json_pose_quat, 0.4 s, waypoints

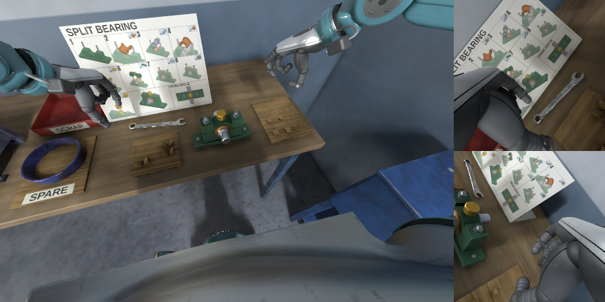R 498 -235 200, 0 0 -100, 85 52 0, 25, tips 16 19 106, 16 75 107, 6 43 74. L 496 216 181, 0 0 -100, -98 21 0, 40, tips 16 -9 124, 15 -84 126, 6 -43 74. Base. Camera 153 -14 453, 52 -11 -85, -20 -98 0
{"right": {"position": [0.498, -0.235, 0.200], "rotation": [0.001, -0.489, -0.872, -0.001], "gripper": 0.025, "thumb": [0.016, 0.019, 0.106], "index": [0.016, 0.075, 0.107], "middle": [0.006, 0.043, 0.074]}, "left": {"position": [0.496, 0.216, 0.181], "rotation": [0.001, 0.630, -0.777, 0.001], "gripper": 0.040, "thumb": [0.016, -0.009, 0.124], "index": [0.015, -0.084, 0.126], "middle": [0.006, -0.043, 0.074]}, "base": [0.000, 0.000, 0.000]}

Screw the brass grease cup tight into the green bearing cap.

{"done": true}
